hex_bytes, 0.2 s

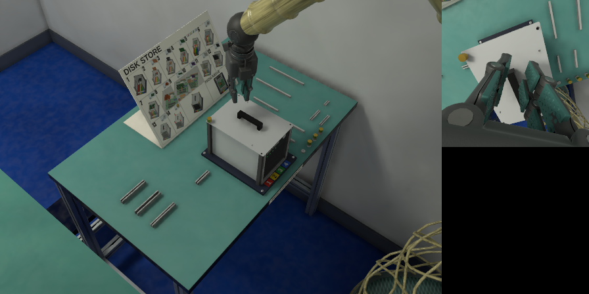R 57 939 992, -1 100 2, 97 1 24, 24. Base. Camera 1187, 0 77 64, 100 0 0

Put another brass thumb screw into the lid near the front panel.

7FE9017F68057F75B3C96800800800
